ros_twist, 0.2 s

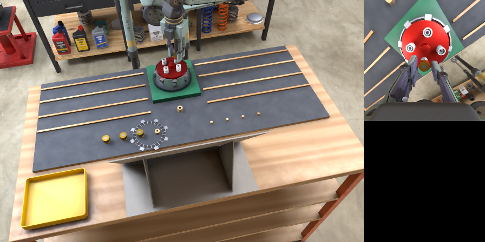R 511 28 139, 0 0 -100, -64 -77 0, 31. Base. Camera 1438 -110 926, -60 10 -79, 20 98 -3

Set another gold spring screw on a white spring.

twist: {linear: {x: 0.001, y: 0.000, z: 0.021}, angular: {x: 0.00, y: 0.00, z: 0.00}}
gripper: {position: 0.038}
cmd_vel: {linear: {x: 0.000, y: 0.000}, angular: {z: 0.00}}
